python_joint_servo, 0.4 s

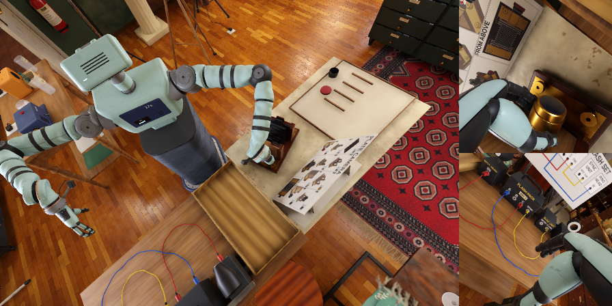R joints 43 105 -23 123 -111 68 -164, 460 -340 320, 0 0 -100, 98 17 0, 81, tips 13 -10 103, 18 89 104, 3 90 105. L joints 72 82 -85 100 108 -97 91, 410 418 105, -66 2 -75, -65 -51 56, 37, tips 14 -12 105, 20 -62 105, 5 -62 105. Torso joints 215. Base. Camera 788 295 1037, -45 -3 -89, 34 92 -20
right.servo_j([0.746, 1.824, -0.408, 2.145, -1.939, 1.179, -2.866])
right.gripper.move(0.081)
right.move_thumb(0.013, -0.010, 0.103)
right.move_index(0.018, 0.089, 0.104)
right.move_middle(0.003, 0.090, 0.105)
left.servo_j([1.260, 1.429, -1.481, 1.751, 1.890, -1.694, 1.585])
left.gripper.move(0.037)
left.move_thumb(0.014, -0.012, 0.105)
left.move_index(0.020, -0.062, 0.105)
left.move_middle(0.005, -0.062, 0.105)
torso.move(0.215)
base.move(0.000, 0.000, 0.000)

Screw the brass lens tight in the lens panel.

left.servo_j([1.261, 1.427, -1.481, 1.746, 1.900, -1.697, 1.582])
left.gripper.move(0.045)
left.move_thumb(0.014, -0.008, 0.105)
left.move_index(0.020, -0.065, 0.105)
left.move_middle(0.004, -0.065, 0.105)
